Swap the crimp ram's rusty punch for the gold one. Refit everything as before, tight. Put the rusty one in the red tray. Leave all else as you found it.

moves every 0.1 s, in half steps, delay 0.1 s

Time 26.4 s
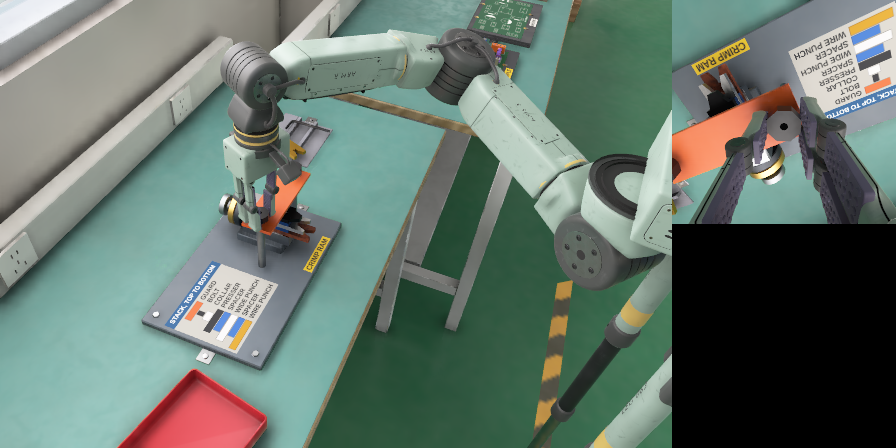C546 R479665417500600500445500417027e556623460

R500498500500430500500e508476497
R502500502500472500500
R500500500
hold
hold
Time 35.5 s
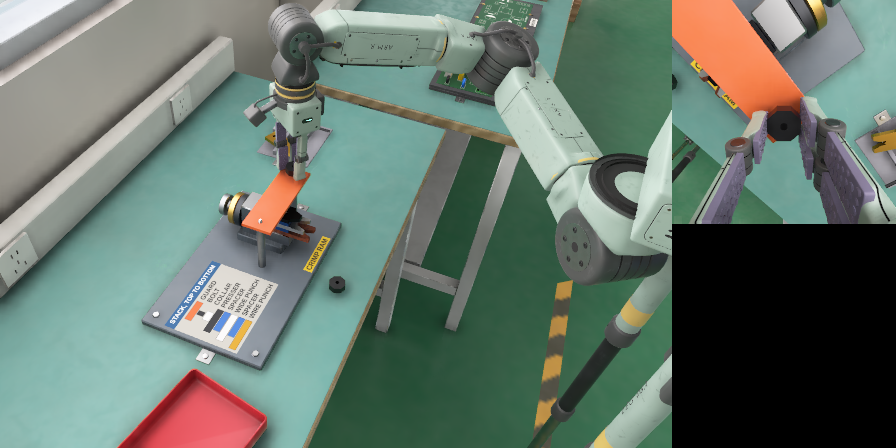C546 R492666447500600500433500574027e577622470

R498500498500378500500e502498500
R500500498500380500500e506490499
R500500498500380500500
R500500498500376500500e500508502
R500500498500376500500e502490498
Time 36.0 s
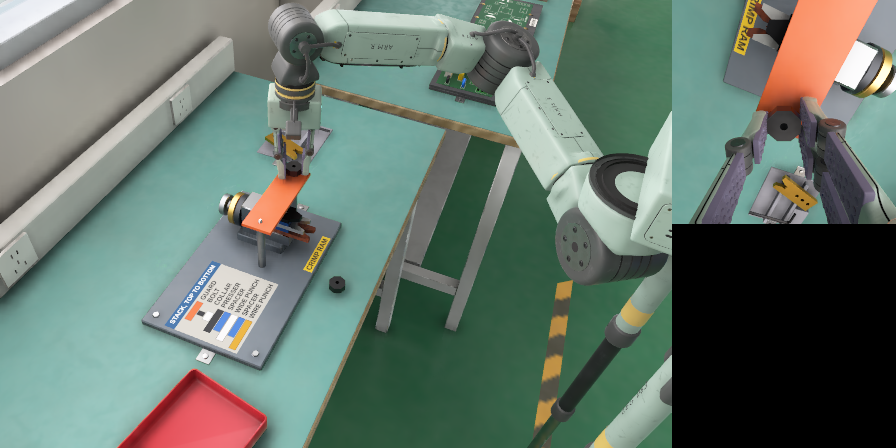C546 R491666448500600500403500477027e577623470

R500500498500378500500
R500500498500380500500
R500500498500378500500e500500500
R500500498500376500500e502490498
R500500498500384500500
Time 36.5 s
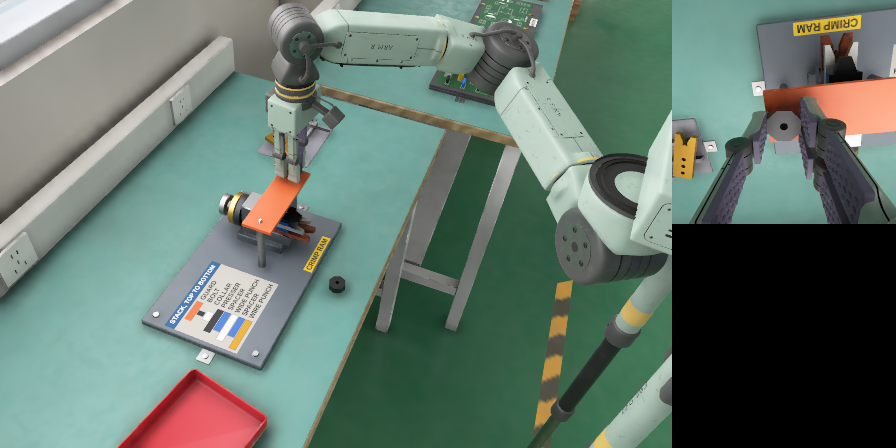C546 R491666447500600500473500404027e577622470

R500500498500426500500
R500500500500468500500
hold
hold
R500500500500504500510
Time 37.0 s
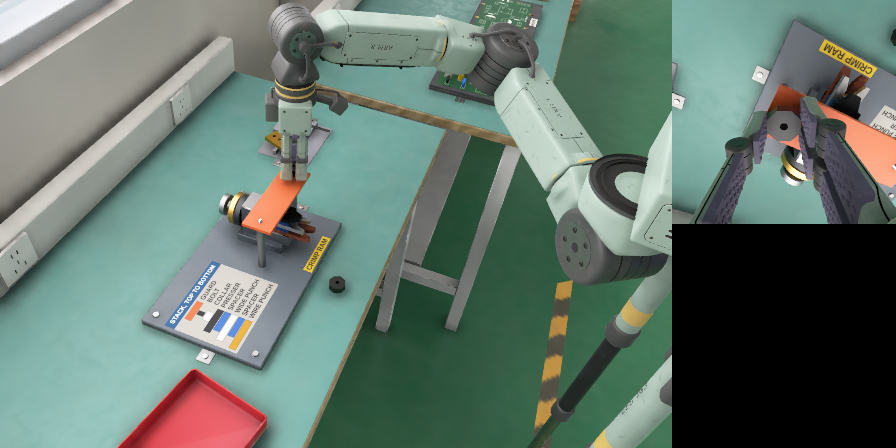C546 R491666447500600500506500400027e577623470

R500500500500516500509
R500500500500554500500
R500500500500592500500
R500500500500612500500
R500500500500616500500
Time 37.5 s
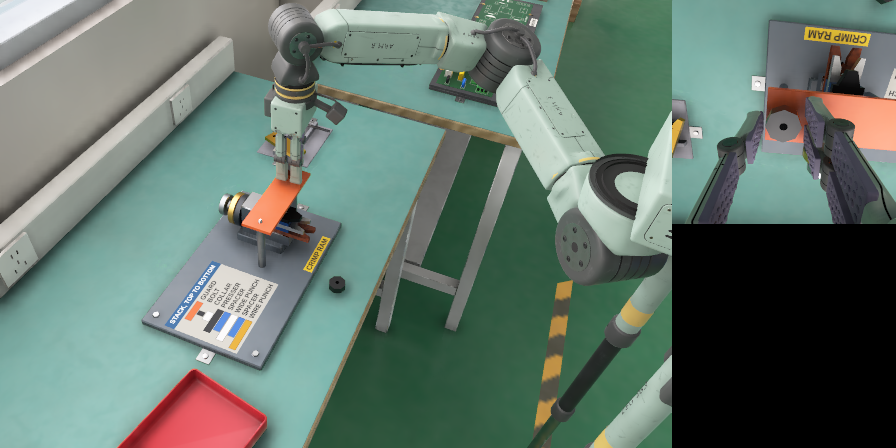C546 R491666447500600500453500412036e578620469

R500500500500618500500
R500498500498620500500
R500500500498620500500
R500500500500620500500e507464489
R500500500500620500500e503480494
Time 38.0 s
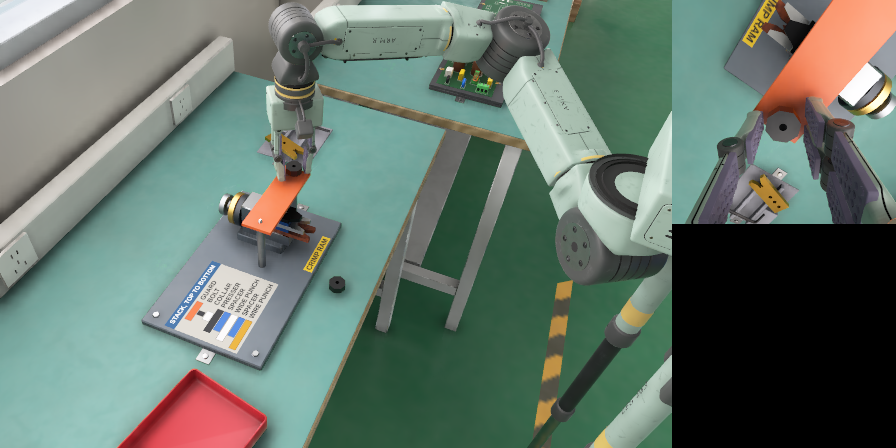C546 R491666447500600500400500496036e579613468

R500498500500620500500e504496500
R500502500500618500500
R500500500500618500500e500500500
R500500498500618500500
R500500500498618500500e500508504
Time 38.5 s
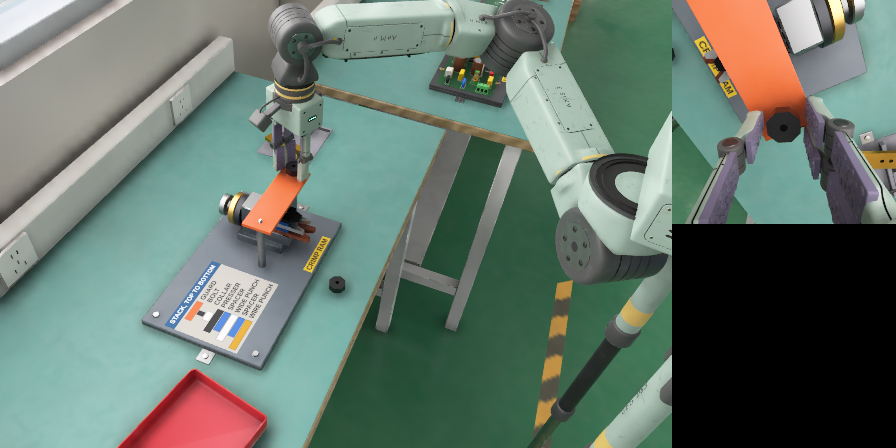C546 R491666447500600500447500585036e579612467

R500500502500620500500e500508504
R500500500500620500500
R500500500500620500500e500502500
R500500500500618500500
R500500500500618500500e502498500
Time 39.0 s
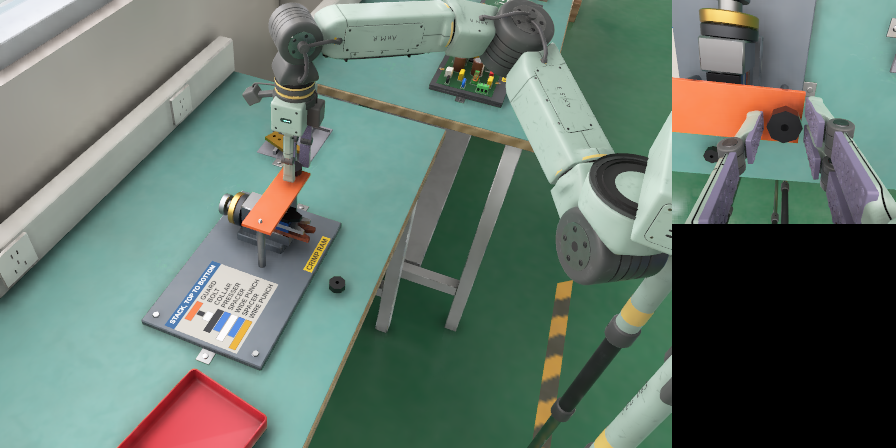C546 R491666447500600500546500589036e579612467

R500500500500620500500e500504502
R500500498500618500500
R500500500500612500483e502494498
R500498500500580500500
hold
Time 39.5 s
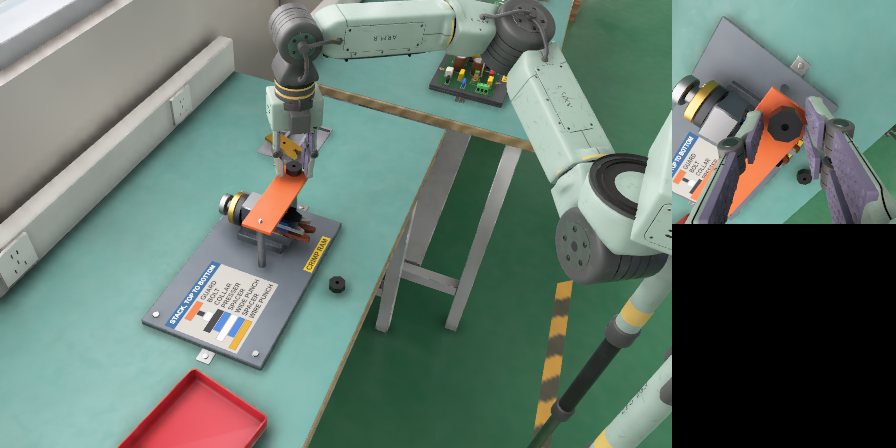C546 R491666447500600500599500513031e579611467

R500500500500468500500
R500500500500412500500
R500500500500382500500
R498500500500378500500
R498500500500376500500e491536509
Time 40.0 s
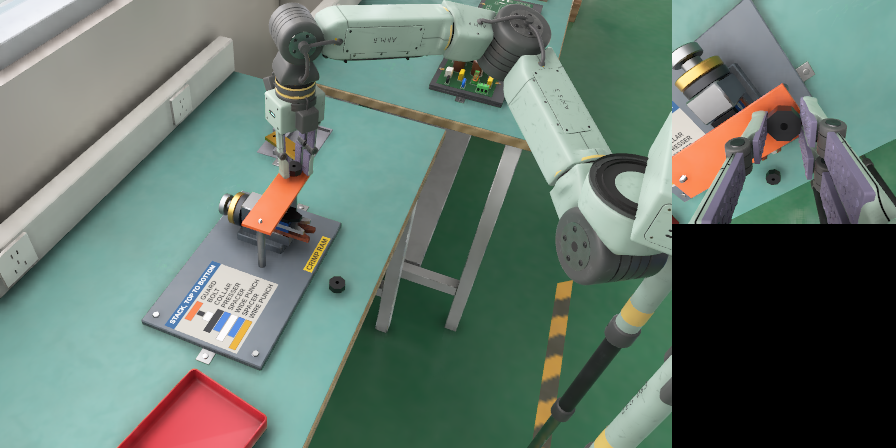C546 R492666447500600500569500572027e579616468

R498500500500376500500
R498500500500378500500
R498500500500378502500
R498500500500378502500e496512502
R498500498500378500500e502496500
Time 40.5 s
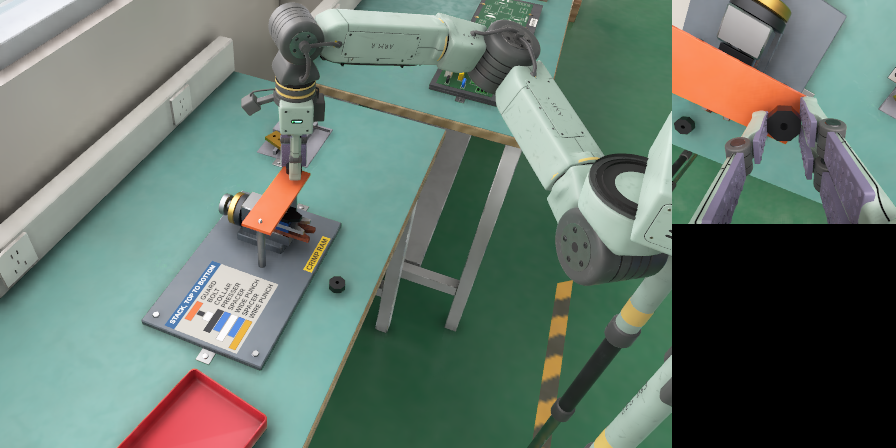C546 R492666447500600500469500595027e577622470

R498500498500376500500
R498500498500378500500
R498500498500378500500e504496500
R500500498500378500500
R500500498500376500500
